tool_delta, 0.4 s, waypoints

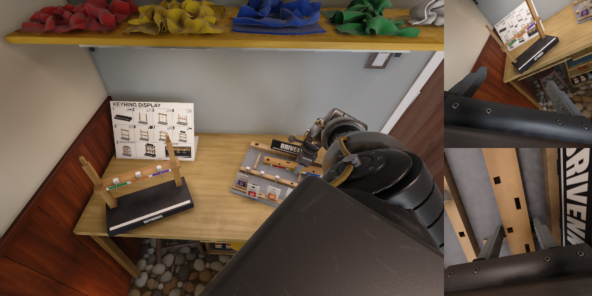R 355 796 654, -15 99 5, 33 0 94, 55. L -304 560 27, -12 30 95, 71 69 -13, 110. Base. Head -45 46. Camera 828, 0 72 70, 100 0 0

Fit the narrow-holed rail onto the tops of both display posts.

R500500505500500500468 L500500499500500500500 B500500500 E500500
